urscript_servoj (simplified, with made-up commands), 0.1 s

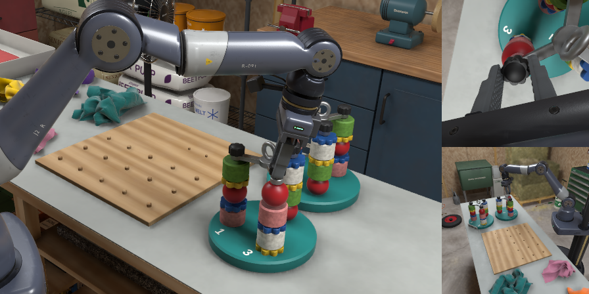R joints 18 51 40 3 101 -168, 590 -160 217, -18 10 -98, 49 87 0, 32. Torso joints 522. Base. Camera 49 -909 719, 43 78 -45, 88 -47 4
servoj([0.3125, 0.8844, 0.7001, 0.0454, 1.7591, -2.9366])
rq_move(181)
set_torso([0.522])
set_base([0.000, 0.000, 0.0000])

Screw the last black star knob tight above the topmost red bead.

servoj([0.3116, 0.8862, 0.7071, 0.0435, 1.7529, -2.9360])
rq_move(152)
set_base([0.000, 0.000, -0.0001])
